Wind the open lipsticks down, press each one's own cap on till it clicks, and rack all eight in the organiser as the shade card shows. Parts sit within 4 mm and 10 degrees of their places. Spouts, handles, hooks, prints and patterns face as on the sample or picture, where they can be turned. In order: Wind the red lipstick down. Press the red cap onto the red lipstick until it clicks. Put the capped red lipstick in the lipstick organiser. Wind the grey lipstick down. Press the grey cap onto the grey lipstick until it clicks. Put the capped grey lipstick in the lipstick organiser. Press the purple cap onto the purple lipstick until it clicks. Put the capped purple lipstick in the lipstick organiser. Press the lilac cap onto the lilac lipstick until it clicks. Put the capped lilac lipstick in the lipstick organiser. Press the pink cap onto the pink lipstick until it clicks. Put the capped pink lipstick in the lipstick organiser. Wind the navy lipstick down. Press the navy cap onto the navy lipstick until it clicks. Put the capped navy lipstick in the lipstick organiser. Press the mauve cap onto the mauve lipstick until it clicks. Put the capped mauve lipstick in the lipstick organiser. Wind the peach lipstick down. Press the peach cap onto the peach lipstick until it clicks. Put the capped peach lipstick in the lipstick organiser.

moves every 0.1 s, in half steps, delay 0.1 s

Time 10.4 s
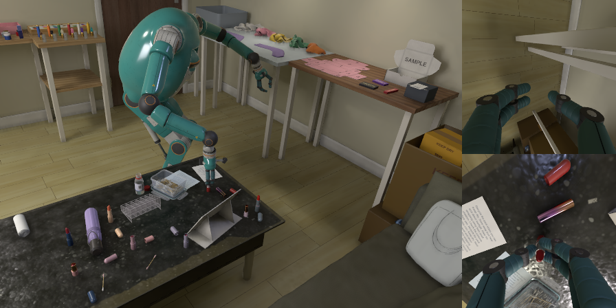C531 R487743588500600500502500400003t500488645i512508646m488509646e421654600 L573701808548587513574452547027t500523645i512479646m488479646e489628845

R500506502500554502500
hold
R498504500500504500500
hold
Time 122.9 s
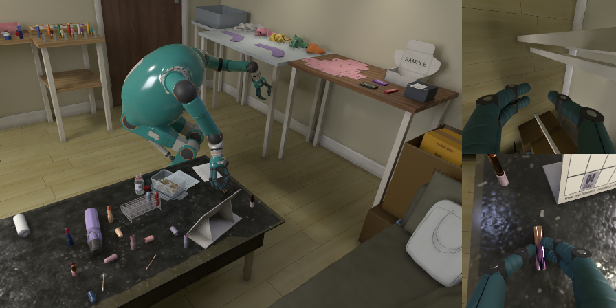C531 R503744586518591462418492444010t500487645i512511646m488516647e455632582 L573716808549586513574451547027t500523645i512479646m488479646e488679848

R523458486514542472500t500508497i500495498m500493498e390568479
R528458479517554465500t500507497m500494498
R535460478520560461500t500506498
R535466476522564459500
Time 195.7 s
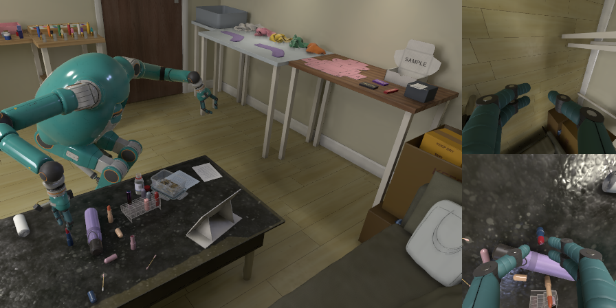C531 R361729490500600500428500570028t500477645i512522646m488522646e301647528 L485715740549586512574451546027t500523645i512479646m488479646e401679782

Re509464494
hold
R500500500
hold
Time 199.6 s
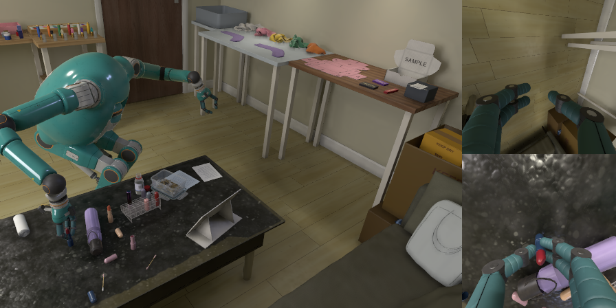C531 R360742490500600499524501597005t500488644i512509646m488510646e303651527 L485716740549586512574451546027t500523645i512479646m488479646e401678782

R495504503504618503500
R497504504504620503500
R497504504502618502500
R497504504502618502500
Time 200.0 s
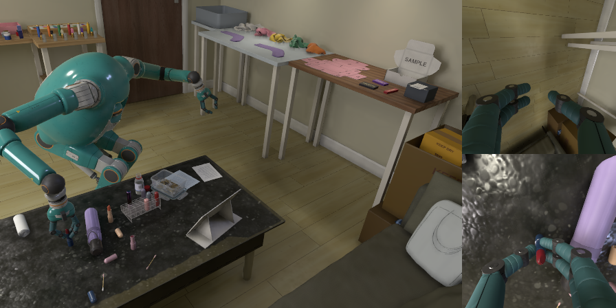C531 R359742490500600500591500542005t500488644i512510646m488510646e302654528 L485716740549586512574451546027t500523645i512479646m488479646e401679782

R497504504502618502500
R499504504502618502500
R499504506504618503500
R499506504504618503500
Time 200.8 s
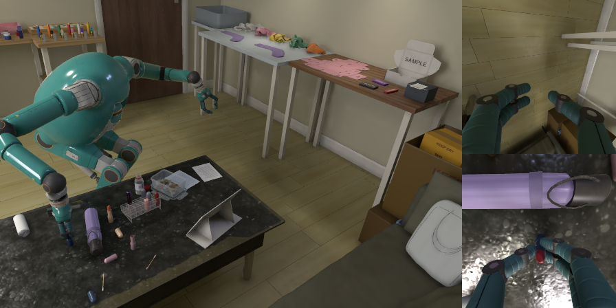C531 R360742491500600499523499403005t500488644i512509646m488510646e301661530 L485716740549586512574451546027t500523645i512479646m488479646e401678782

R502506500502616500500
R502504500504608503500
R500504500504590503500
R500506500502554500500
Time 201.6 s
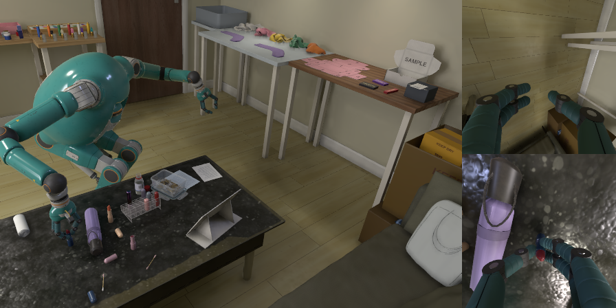C531 R361742491500600499432500427005t500488644i512509645m488510646e300666532 L485716740549586512574451546027t500523645i512479646m488479646e401678782

R498494502500468500500
R498496502500432500500i500496499m500493497
R498498502498400498500
R496498501498388498500
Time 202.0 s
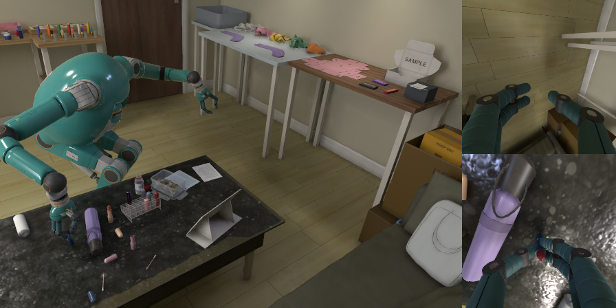C531 R360741492500600499464499407005t500488644i512510646m488510646e300663531 L485716740549586512574451546027t500523645i512479646m488479646e401678782

R498498500498386498500
R498500500498382498500
R496500497498384498500
R496500497498384500500e503472493
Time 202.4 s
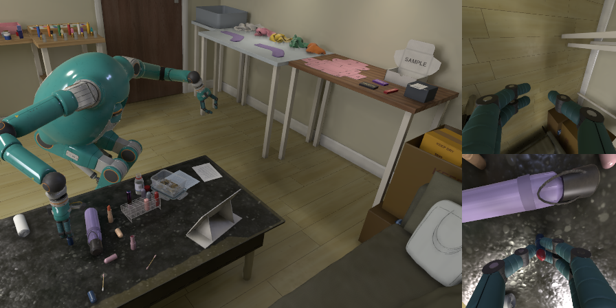C531 R359741492500600500549500413005t500488644i512510646m488510646e300659530 L485716740549586512574451546027t500523645i512479646m488479646e401678782

R498500498498382498500
R498500498498382498500
R498498498498382498500
R501498496498382500500
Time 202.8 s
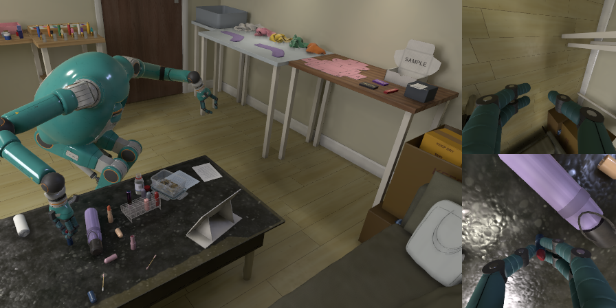C531 R359741491500600500599500483005t500488644i512510646m488510646e301654529 L485716740549586512574451546027t500523645i512479646m488479646e401678782

R501500496498384498500
R500500498498384498500
R500498498498384498500
R502498498498384500500e507482493
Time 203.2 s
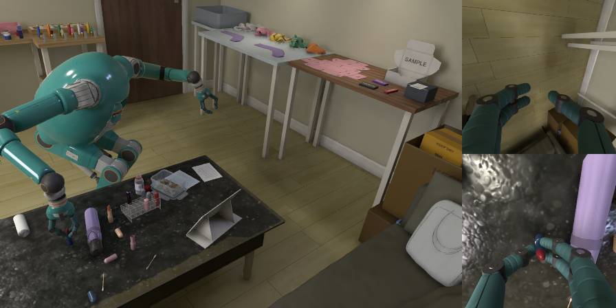C531 R359741491500600500575500566005t500488644i512510646m488510646e302652528 L485716740549586512574451546027t500523645i512479646m488479646e401678782

R502500498498382500500
R504500499498382498500
R504500499498384498500
R504500501498384498500
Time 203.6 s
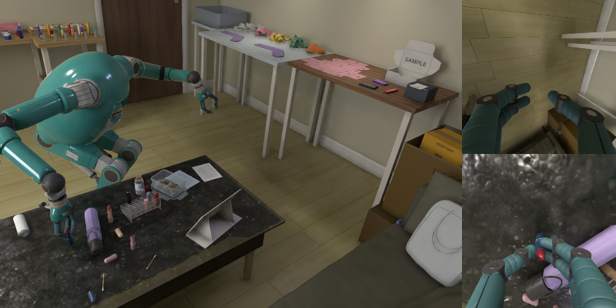C531 R360741490500600500496500600005t500488644i512510646m488510646e304650527 L485716740549586512574451546027t500523645i512479646m488479646e401678782

R502500500498388498500
R502504500498422498500
R500510500498460500500e505494497
R500508500500516500500
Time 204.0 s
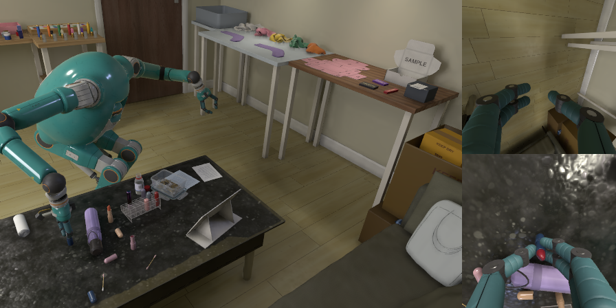C531 R360741490500600500434501575005t500488644i512510646m488510646e305649526 L485716740549586512574451546027t500523645i512479646m488479646e401678782

R498504500502568500500
R496504499502600502500
R496502499502612502500
R496504501502618502500
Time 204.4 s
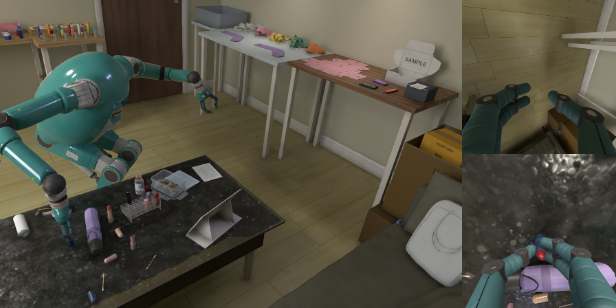C531 R360742490500600499481501598005t500488644i512509646m488510646e304650526 L485716740549586512574451546027t500523645i512479646m488479646e401678782

R496504501502618502500
R496504501502618500500
R498504502502618500500
R497504504504620503500
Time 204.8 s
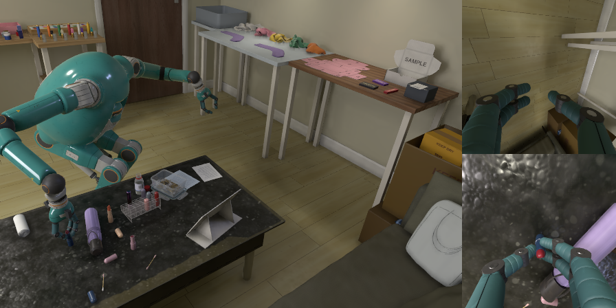C531 R359742490500600499563500578005t500488644i512509646m488510646e303653528 L485716740549586512574451546027t500523645i512479646m488479646e401678782

R497504504504620503500
R497504504502616502500
R499506504502618502500
R499506504502620502500
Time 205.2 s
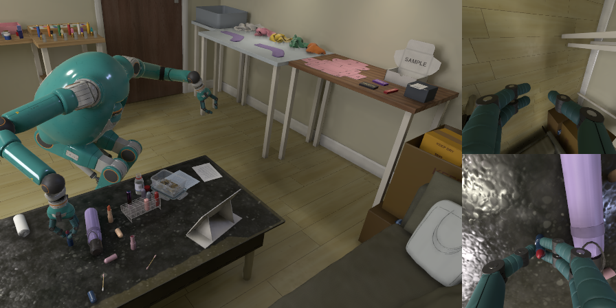C531 R359742491500600499600500500005t500488644i512509646m488510646e301656529 L485716740549586512574451546027t500523645i512479646m488479646e401678782

R499506504502620502500
R499506504504618503500
R499506504504618503500
R502506502502620502500
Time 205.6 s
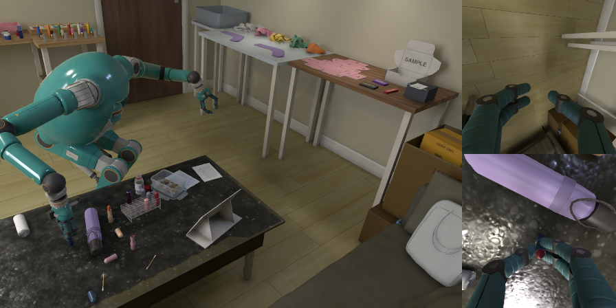C531 R359742491500600500563500422004t500488644i512509646m488510646e301660530 L485716741549586512574451546027t500523645i512479646m488479646e401678782

R502506502502618502500
R502506500502618500500
R502506500502618500500
R502508500504608503500
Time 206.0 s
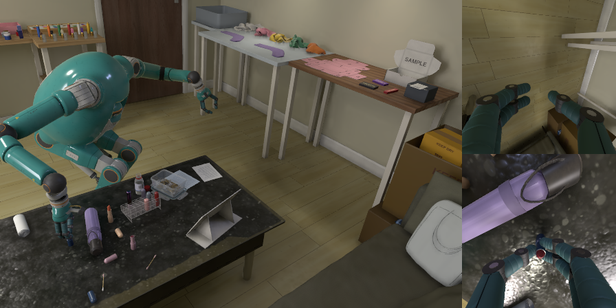C531 R360742491501600499480499402004t500488644i512509646m488510646e300665532 L485716740549586512574451546027t500523645i512479646m488479646e401678782

R502508500504592503500
R500506500502554502500
R498506502500520500500
hold
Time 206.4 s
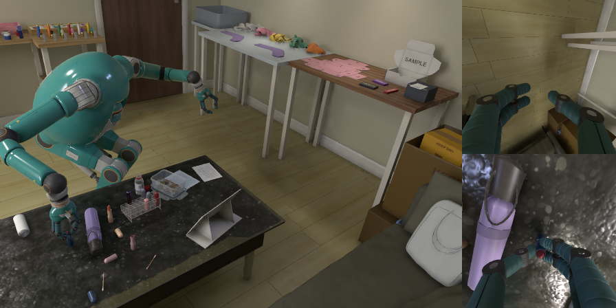C531 R360742491500600499433499426004t500488644i512509646m488510646e300668532 L485716740549586512574451546027t500523645i512479646m488479646e401678782

hold
R498500502502488500500
R498496502500470500500
R498496500498434500500
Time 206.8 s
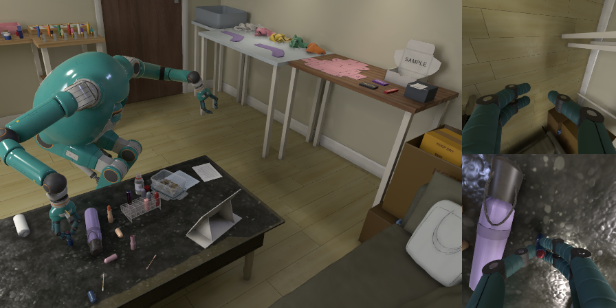C531 R360742491500600500437500422005t500488644i512509646m488510646e300667532 L485716740549586512574451546027t500523645i512479646m488479646e401678782

R498496502498400500500
R498498502498386498500
R498498500498384498500
R496498499498384498500
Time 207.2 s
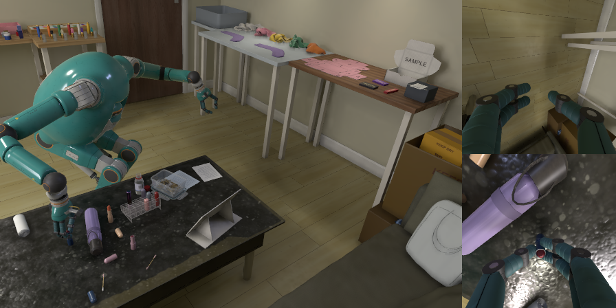C531 R360741492500600499507499400005t500488644i512510646m488510646e300662531 L485716740549586512574451546027t500523645i512479646m488479646e401678782

R496500499498384498500
R498500498498382498500
R498500498498382500500e508472491
R498500498498382500500
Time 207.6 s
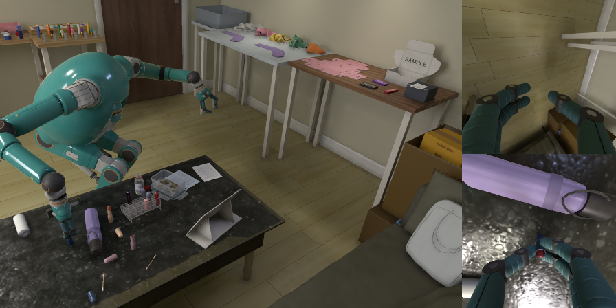C531 R359741491500600499582499442005t500488644i512510646m488510646e301657529 L485716740549586512574451546027t500523645i512479646m488479646e401678782

R498498498498384498500
R501498496498384498500
R501498496498382498500
R501500496498382498500
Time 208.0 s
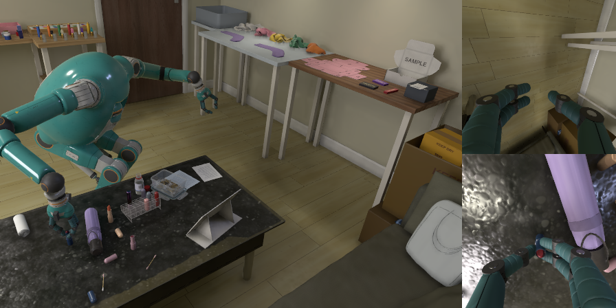C531 R359741491500600499596500527005t500488644i512510646m488510646e302653528 L485716740549586512574451546027t500523645i512479646m488479646e401678782

R501500496498384500500
R502500498498384500500
R504500499498382498500
R502500498498382498500e507486495
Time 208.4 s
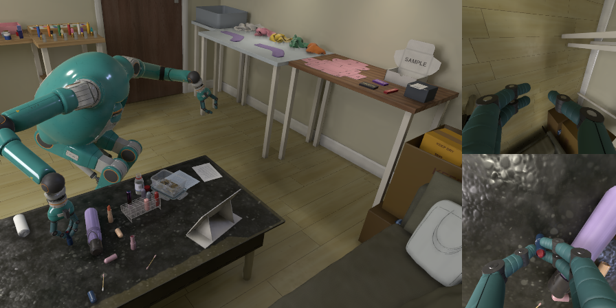C531 R360741490500600500540500592005t500488644i512510646m488510646e303652527 L485716740549586512574451546027t500523645i512479646m488479646e401678782

R502498500498382498500
R504498501498382498500
R504500501498388498500
R502506500498420500500e507496495
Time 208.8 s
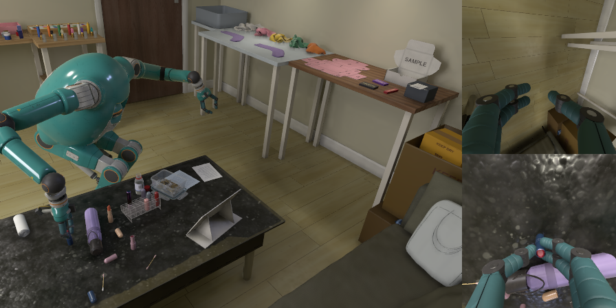C531 R360741490500600500454500589005t500488644i512510646m488510646e304650527 L485715740549586512574451546027t500523645i512479646m488479646e401679782

R502510500498462500500
R500508500500518500500
R498504500502566500500
R496502499502598500500
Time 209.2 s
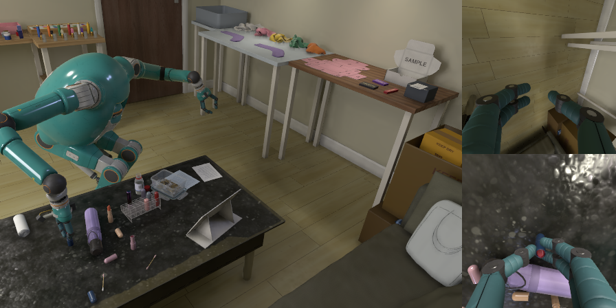C531 R360742490500600500444500583005t500488644i512509646m488510646e304650526 L485716740549586512574451546027t500523645i512479646m488479646e401679782

R496502499502614502500
R496504499502618502500
R496504499502620502500
R496504501502620502500
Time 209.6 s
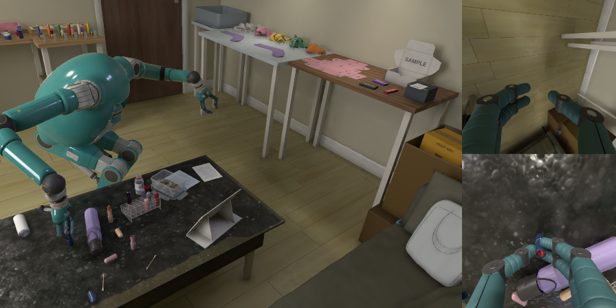C531 R360742490500600499524501597004t500488644i512509646m488510646e303652527 L485716740549586512574451546027t500523645i512479646m488479646e401679782

R495504503502618502500
R495504503502618502500
R497504504502620502500
R499504504502618500500
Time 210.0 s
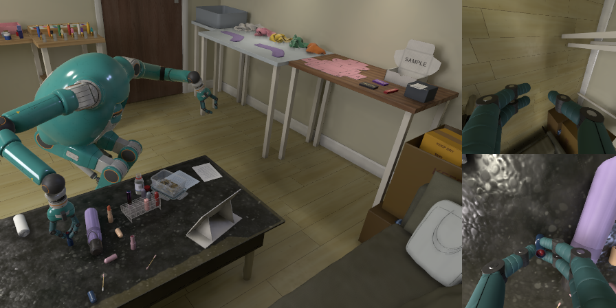C531 R359742491500600499590501543004t500488644i512509646m488510646e302655528 L485716740549586512574451546027t500523645i512479646m488479646e401679782

R499504504504618501500
R499506504504618503500
R500506502502618502500
R499506504502620502500
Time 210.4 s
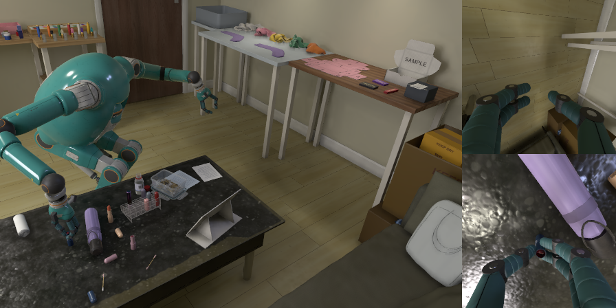C531 R359742491500600499590500457004t500488644i512509646m488510646e301658530 L485716741549586512574451546027t500523645i512479646m488479646e401679782

R499506504504620503500
R502506502504618503500
R502506500502618502500
R500506500502618502500
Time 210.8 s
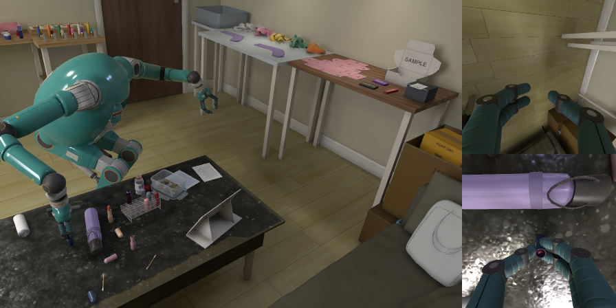C531 R360742492500600500523500403004t500488644i512509646m488510646e300663531 L485716740549586512574451546027t500523645i512479646m488479646e401679782

R502506500502616502500
R502506500504608503500
R500508500502592502500
R498508500500556500500
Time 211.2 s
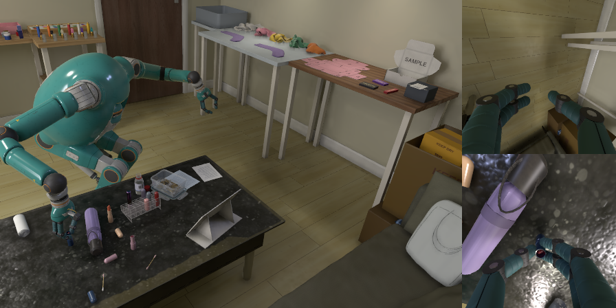C531 R360742491500600500445500417004t500488644i512509646m488510646e300668532 L485716741549586512574451546027t500523645i512479646m488479646e401679782

hold
hold
hold
R498504502t500503500i500498500m500496499
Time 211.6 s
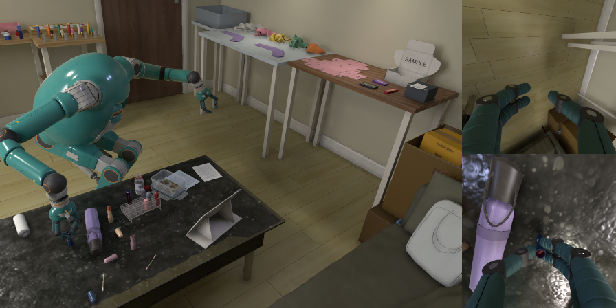C531 R361742491501600499432500426004t500488644i512509646m488510646e300668533 L485716741549586512574451546027t500523645i512479646m488479646e401679782

R498500502t500499500i500499500m500499500
Rt500499500i500501500m500501500
Rt500498500i500503500m500503500
R500502500t500497500i500505500m500504500
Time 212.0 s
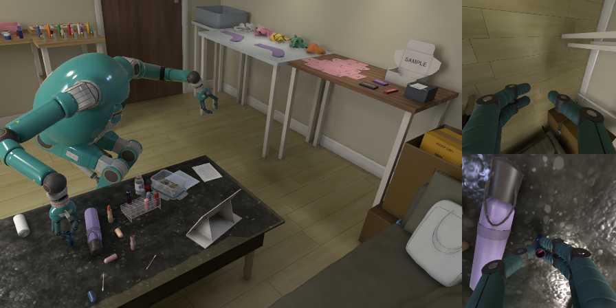C531 R360742491500600499432500426007t500486645i512510646m488511646e300668533 L485716740549586512574451546027t500523645i512479646m488479646e401679782

Rt500492500i500511500m500510500
Rt500492500i500511500m500510500
Ri500507500m500507500
Ri500503501
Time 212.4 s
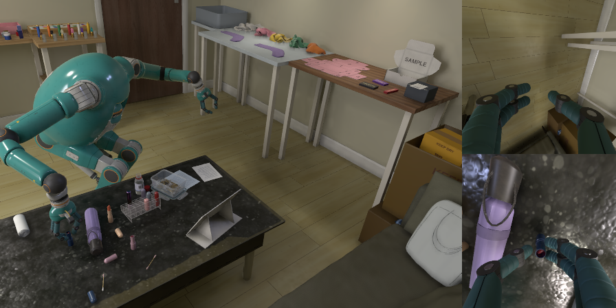C531 R360742491500600499432500427024t500479645i512520646m488520646e300668533 L485716740549586512574451546027t500523645i512479646m488479646e401679782

hold
Rt500500501
hold
hold
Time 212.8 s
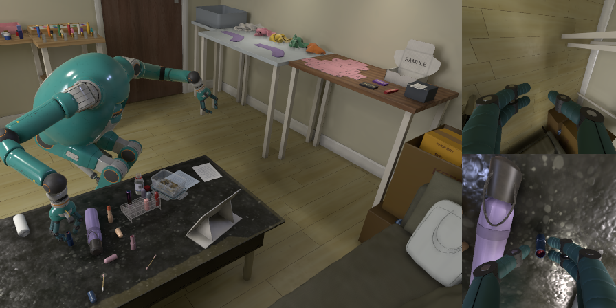C531 R360742491500600499432500427028t500477645i512522647m488522646e300668533 L485716740549586512574451546027t500523645i512479646m488479646e401679782

hold
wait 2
R500490500
R500478498500498500500
R503458494500490500500
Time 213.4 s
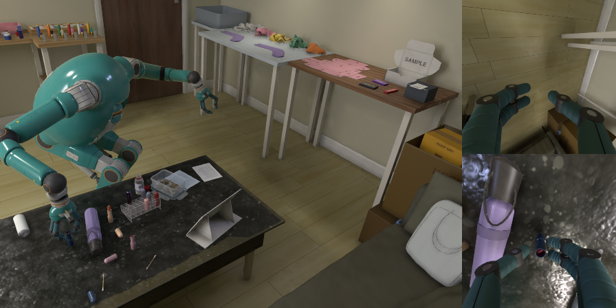C531 R360740491500600499432500426027t500477646i512522647m488522646e300667533 L485716740549586512574451546027t500523645i512479646m488479646e401679782

R511442488498480498500
R520448469493456495500
R529468455489436492500
R534482450489426494500
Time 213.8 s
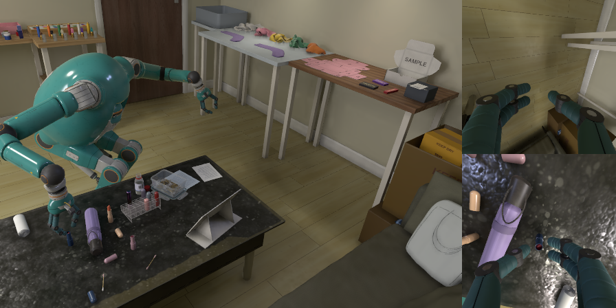C531 R364730486503600496452498412027t500477646i512522647m488522646e302662530 L485716740549586512574451546027t500523645i512479646m488479646e401679782

R537488448487424493500
R535494448485424493500
R532498449483426495500
R534500450480426496500
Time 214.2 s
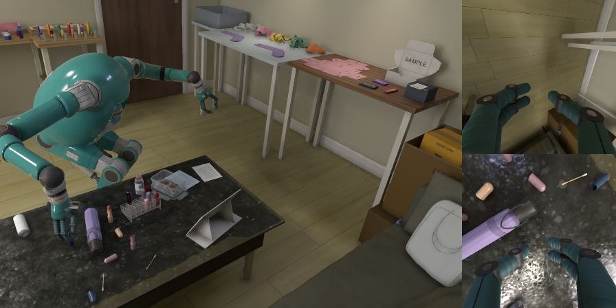C531 R372728475510599491508490401027t500477646i512522647m488522646e308662525 L485716740549586512574451546027t500523645i512479646m488479646e401679782

R534502450478426498500
R535504448478426500500
R535506448477428502500e536496483
R534508450475428501500
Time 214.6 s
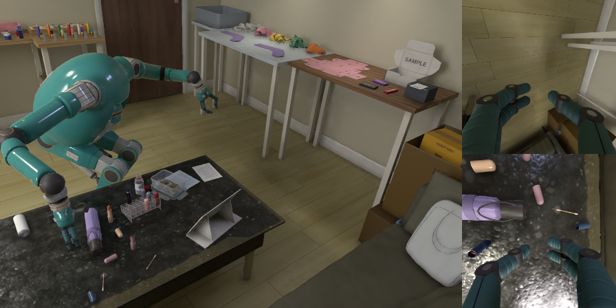C531 R379728463517597484559477422027t500477646i512522647m488522646e316662522 L485716740549586512574451546027t500523645i512479646m488479646e401679782

R534510450475426501500
R532512449473428503500
R534514450471428505500
R532516451470430506500
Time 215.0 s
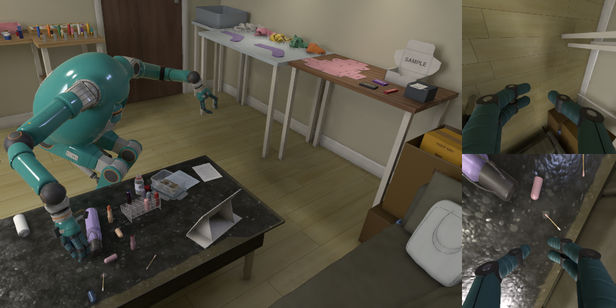C531 R387731452525594478591470470027t500477646i512522647m488522646e324665519 L485716740549586512574451546027t500523645i512479646m488479646e401678782

R532518449470432508500
R532522451470434508500
R531526453470436508500
R529532457470442508500
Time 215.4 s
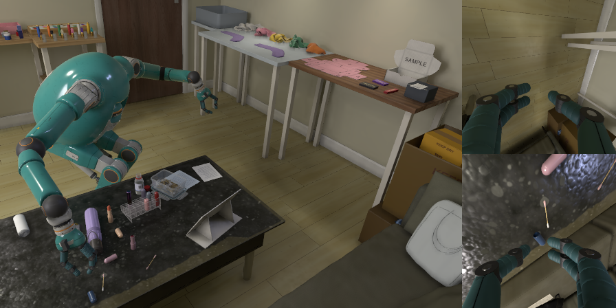C531 R394735441531591473594476525027t500477646i512522647m488522646e336670517 L485716740549586512574451546027t500523645i512479646m488479646e401678782

R525536464474452507500
R517536477482468507500
R509528487489484504500
R501514494494494501500
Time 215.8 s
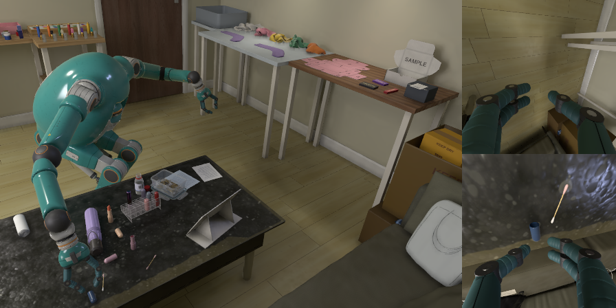C531 R398742434534589469582487555027t500477646i512522647m488522646e347675517 L485716740549586512574451546027t500523645i512479646m488479646e401678782

hold
R500500500
hold
R502504500
R502516500502498500500
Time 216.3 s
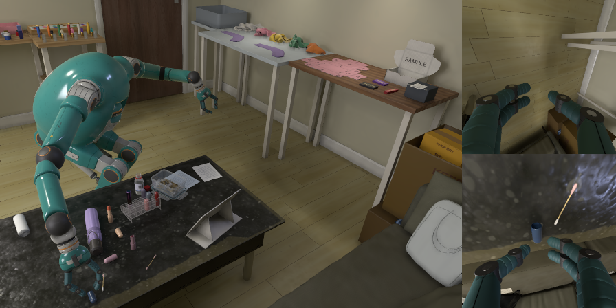C531 R398744433535588468582488557027t500477646i512522647m488522646e347676518 L485716740549586512574451546027t500523645i512479646m488479646e401678782

R502528502
R502530502
R500526500
R500518498
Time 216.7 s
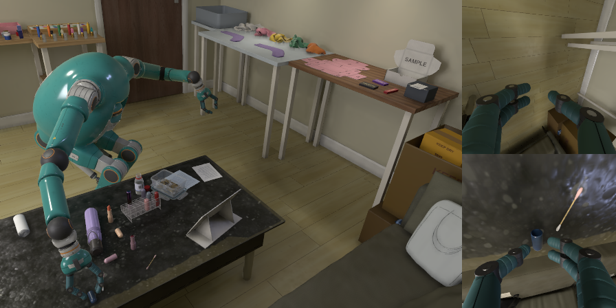C531 R398749433535589469581488557027t500477646i512522647m488522646e352679518 L485716740549586512574451546027t500523645i512479646m488479646e401678782

R500514500
R500510502
R500508502t500499500
hold
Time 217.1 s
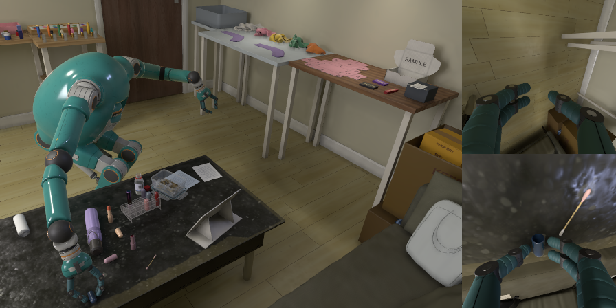C531 R398751433535588469581488557027t500478645i512522647m488522646e354680519 L485716740549586512574451546027t500523645i512479646m488479646e401678782

hold
R500504502t500503500i500495500m500497501
R500502502t500504501m500496501
Rt500504500i500495500m500496500
Rt500505500i500494500m500494500
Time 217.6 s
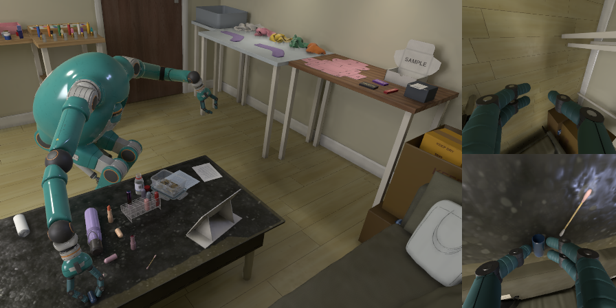C531 R398751433535589469581488557021t500481646i512518647m488519647e353680519 L485716740549586512574451546027t500523645i512479646m488479646e401678782

Rt500505500i500495500m500494500
Rt500500501i500499500m500495500
Rt500499500m500494500
Rt500503499i500496499m500498499
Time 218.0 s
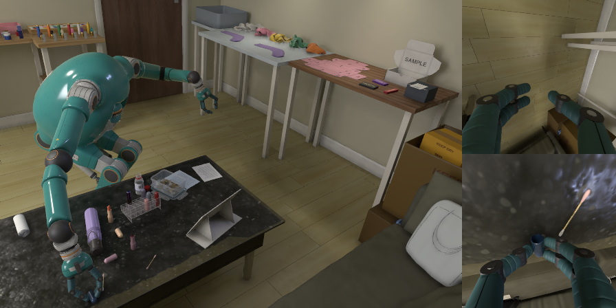C531 R399751433535589469581488557015t500483646i512516647m488514647e353680519 L485716740549586512574451546027t500523645i512479646m488479646e401678782

Rt500508497i500493498m500497498
hold
Rm500497499
hold
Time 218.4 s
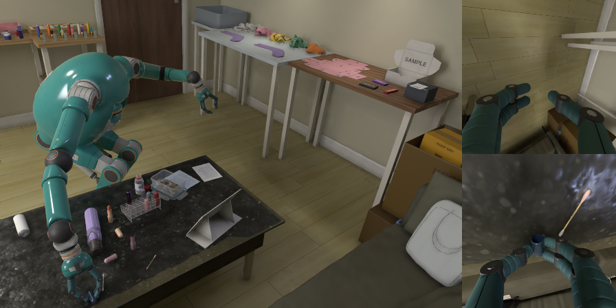C531 R398751433535589469581488557013t500484645i512515647m488513646e353680519 L485716740549586512574451546027t500523645i512479646m488479646e401678782

Rt500506498
R500498500
R500492500
R500480500
R497458504502504500500t500507497i500492497m500496498
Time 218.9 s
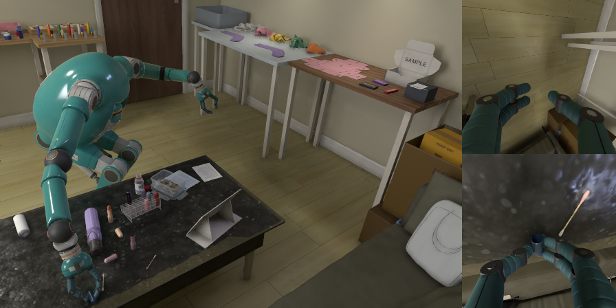C531 R398750433535589469581488557013t500484645i512515647m488512646e351679518 L485716740549586512574451546027t500523645i512479646m488479646e401678782

R492440511504512503500
R483444523507526505500t500509497i500491497m500496499
R475460536511540506500e434446493
R469472545511550508500t500510496i500490496m500496498e442448497
